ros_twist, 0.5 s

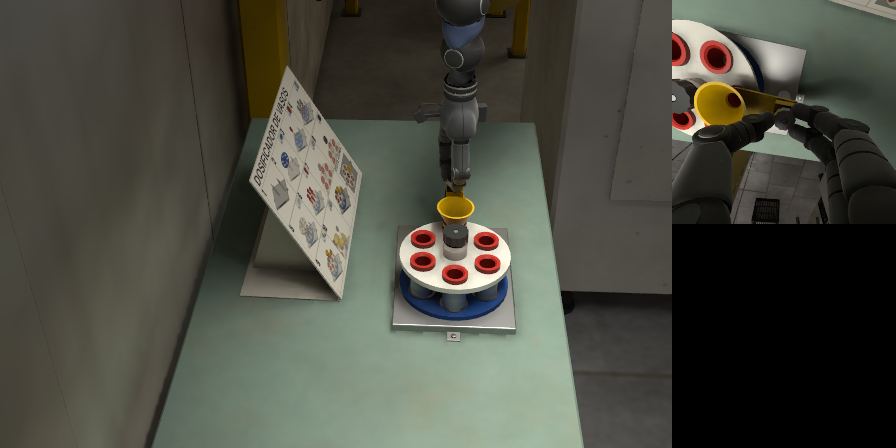R 632 -272 978, 0 0 -100, 21 -98 0, 19, tips 0 -23 176, 15 18 177, -15 17 176. Base. Camera 567 1257 2009, 15 -79 -60, -99 -17 -3

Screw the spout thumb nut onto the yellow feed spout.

twist: {linear: {x: 0.001, y: -0.002, z: 0.000}, angular: {x: 0.01, y: 0.00, z: -1.80}}
gripper: {position: 0.003}
thumb: {thumb_x: 0.000, thumb_y: 0.007, thumb_z: -0.005}
index: {index_x: 0.000, index_y: -0.003, index_z: -0.002}
middle: {middle_x: 0.000, middle_y: -0.006, middle_z: -0.003}
cmd_vel: {linear: {x: 0.000, y: 0.000}, angular: {z: 0.000}}
